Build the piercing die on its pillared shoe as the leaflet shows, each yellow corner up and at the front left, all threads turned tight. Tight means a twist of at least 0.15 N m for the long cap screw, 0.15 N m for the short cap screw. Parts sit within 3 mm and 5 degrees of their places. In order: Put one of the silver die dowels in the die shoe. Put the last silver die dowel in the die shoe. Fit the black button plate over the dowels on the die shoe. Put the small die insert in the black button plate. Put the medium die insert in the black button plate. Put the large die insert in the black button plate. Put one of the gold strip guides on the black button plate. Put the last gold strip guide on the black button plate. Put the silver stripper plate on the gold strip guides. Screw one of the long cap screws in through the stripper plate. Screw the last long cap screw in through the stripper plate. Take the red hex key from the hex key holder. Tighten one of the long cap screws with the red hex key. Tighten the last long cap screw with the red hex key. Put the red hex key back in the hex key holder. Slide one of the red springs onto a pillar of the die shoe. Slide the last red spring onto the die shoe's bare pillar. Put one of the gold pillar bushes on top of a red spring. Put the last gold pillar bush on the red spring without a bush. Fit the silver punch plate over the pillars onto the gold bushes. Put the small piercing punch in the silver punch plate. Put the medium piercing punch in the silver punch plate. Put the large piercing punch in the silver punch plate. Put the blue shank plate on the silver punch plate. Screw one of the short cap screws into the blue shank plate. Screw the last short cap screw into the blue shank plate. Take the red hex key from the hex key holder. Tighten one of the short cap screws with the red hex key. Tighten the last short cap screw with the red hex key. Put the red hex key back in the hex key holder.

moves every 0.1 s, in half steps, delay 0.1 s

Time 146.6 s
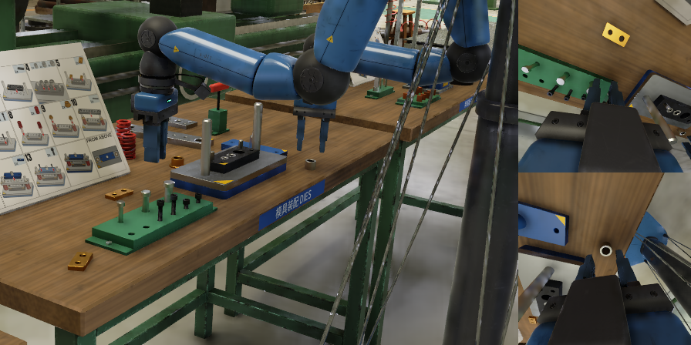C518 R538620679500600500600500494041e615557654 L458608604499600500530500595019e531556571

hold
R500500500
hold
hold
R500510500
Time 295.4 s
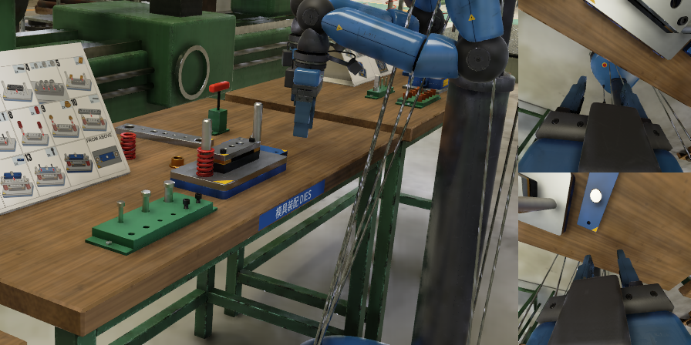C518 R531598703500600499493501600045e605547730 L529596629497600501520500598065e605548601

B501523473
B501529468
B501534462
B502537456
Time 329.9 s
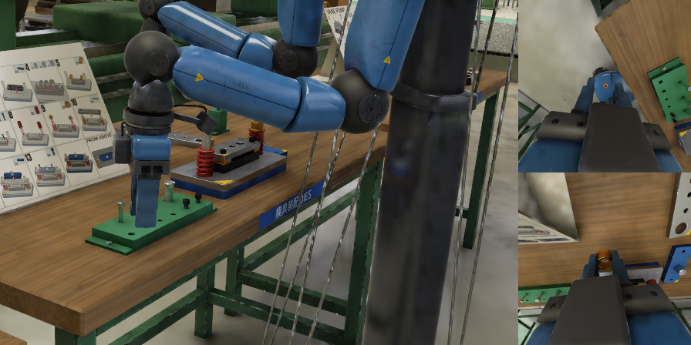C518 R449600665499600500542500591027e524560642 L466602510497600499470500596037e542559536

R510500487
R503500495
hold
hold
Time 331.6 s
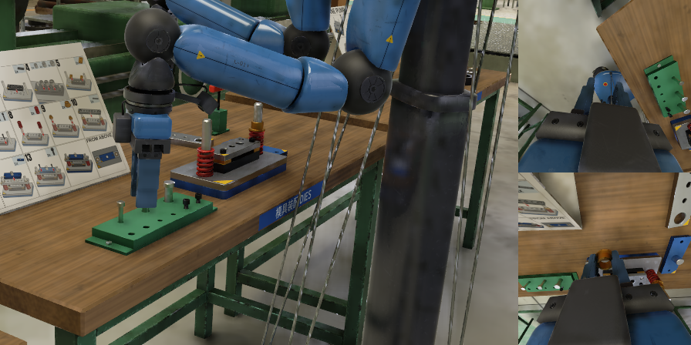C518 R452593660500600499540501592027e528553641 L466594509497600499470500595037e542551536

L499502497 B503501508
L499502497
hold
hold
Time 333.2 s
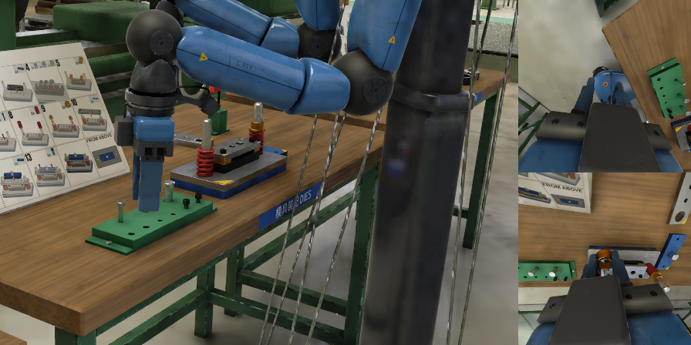C518 R459587647500600508523492597027e534552640 L467594506497600499468500595037e542551534

R577478441495468501500
R574488449488470500500
R562502462488476497500
R547516475490482494500
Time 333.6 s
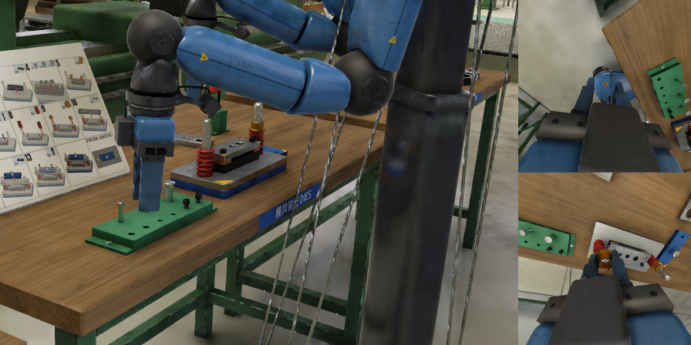C518 R475583634497600504500496600027e550548647 L467594506497600499468500595037e542551534

R528526484491490495500
R515528490
R506520497
R503510499501500498500
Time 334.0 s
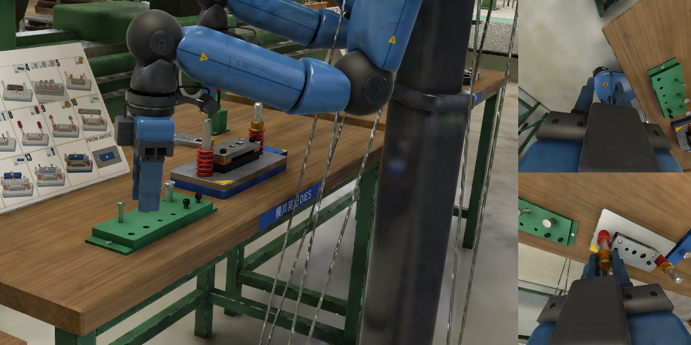C518 R480589631500600500493500600027e557544650 L467594506497600499468500595037e542551534

R500504500
R500502500500500500500
hold
hold
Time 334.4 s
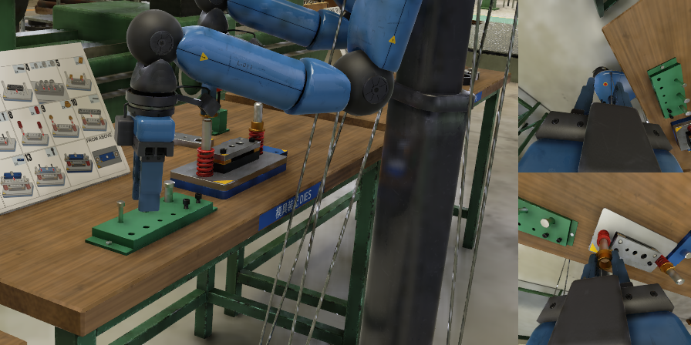C518 R480590631500600500493500600027e557544650 L467594506497600499468500595037e542551534

hold
R498502499
R498508496
R499512497
R501516498
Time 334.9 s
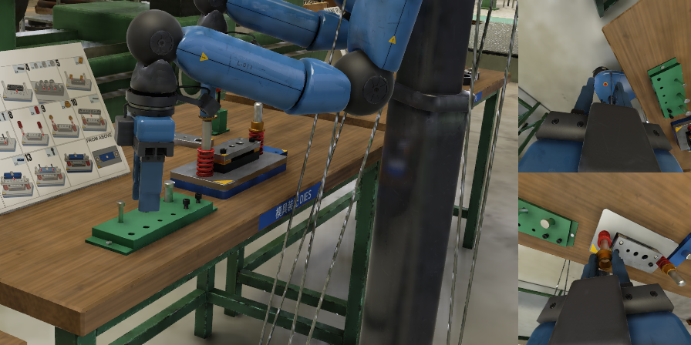C518 R480591631500600500493500600027e557544650 L467594506497600499468500595037e542551534

R500528500
R500540500
R502552501
R500556500
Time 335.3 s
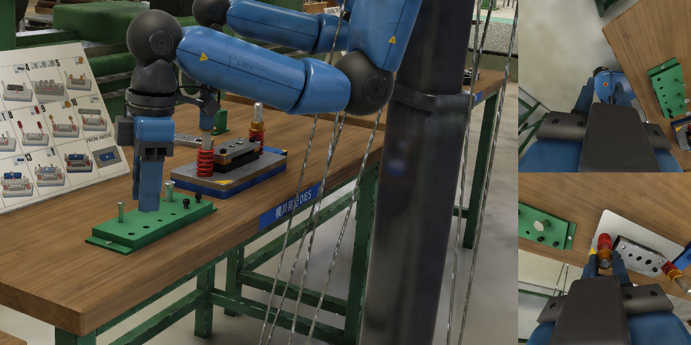C518 R480598631500600500493500600027e557544650 L467594506497600499468500595037e542551534

R500544500
R502528501
R502514501
hold
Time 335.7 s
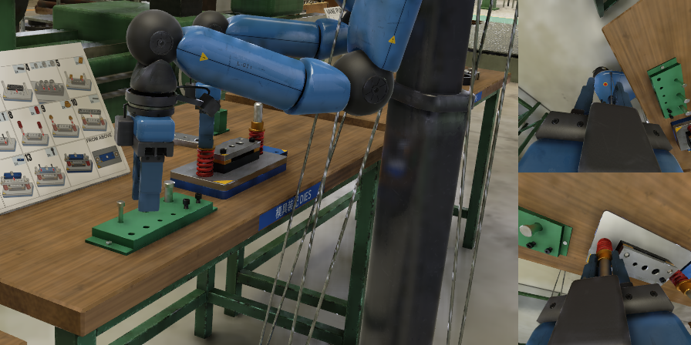C518 R480607631500600500493500600027e558544650 L467594506497600499468500595037e542551534

hold
R503500499500500500510
hold
hold
hold
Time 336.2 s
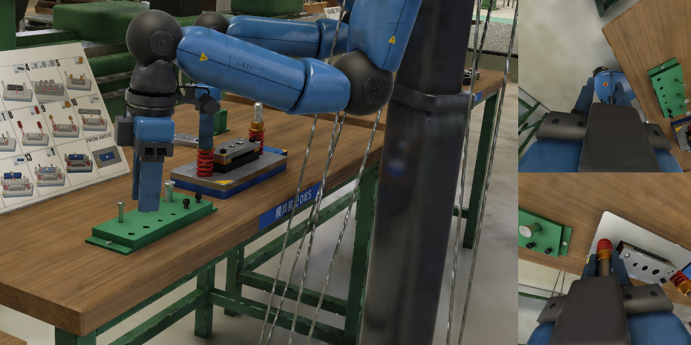C518 R480607631500600500494500600027e558544651 L467594506497600499468500595037e542551534

hold
hold
hold
R497500501
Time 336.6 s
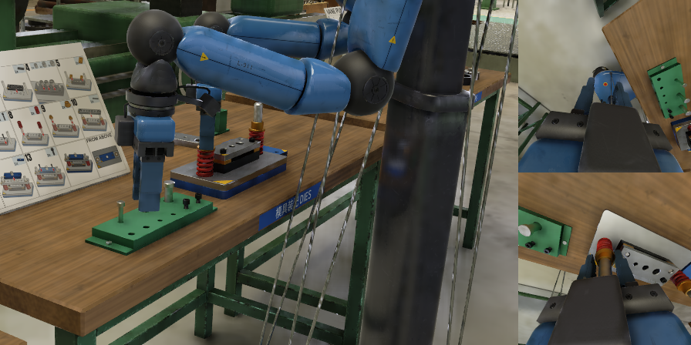C518 R481607631500600500493500600037e558544651 L467594506497600499468500595037e542551534

hold
hold
hold
R500476500
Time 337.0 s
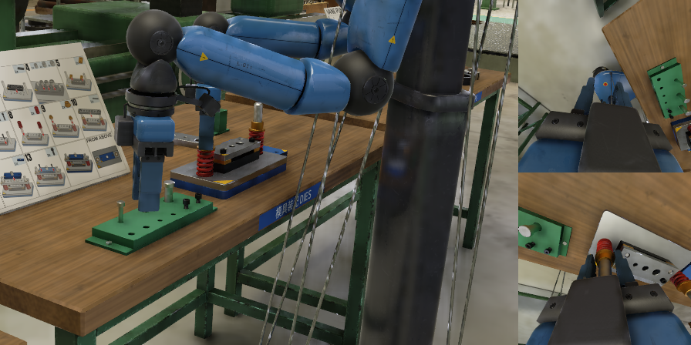C518 R480607631500600500493500600037e558544651 L467594506497600499468500595037e542551534

R498452499
R488448500500502504500
R471454502499504506500
R449462507500510507500
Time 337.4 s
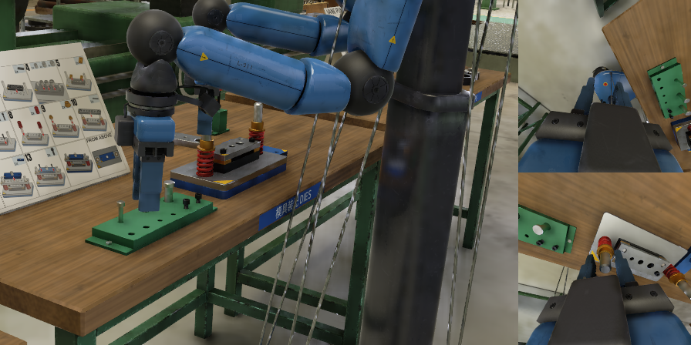C518 R478598631498600500494500600037e558544650 L467594506497600499468500595037e542551534

R433474516502518504500
R432490537506520494500
R442500559506518485537
R455508580506516482500
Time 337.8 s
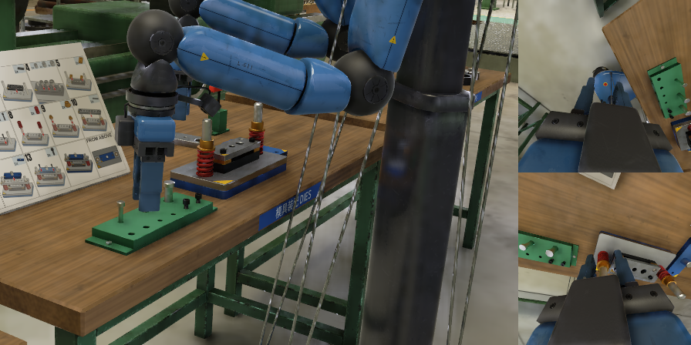C518 R465594637499600502507498600037e546549644 L467594506497600499468500595037e542551534

R468512597503514483500
R477518607500512488500
R481520612499512495500
R481524614497514501500
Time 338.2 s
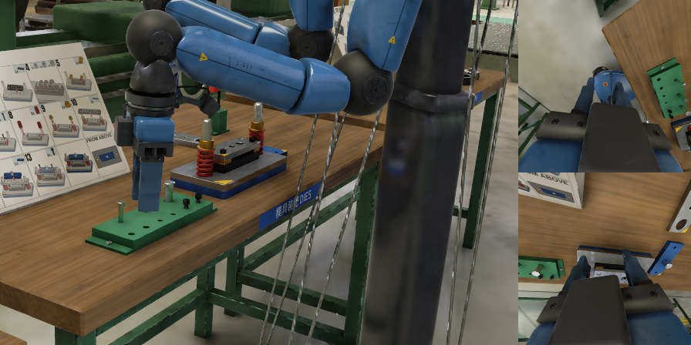C518 R457597658510600502517496598071e530552639 L467594506497600499468500595037e542551534

R481526614498512503500
R484526614498512503500
R485526612500512504500
R487528613501512505500
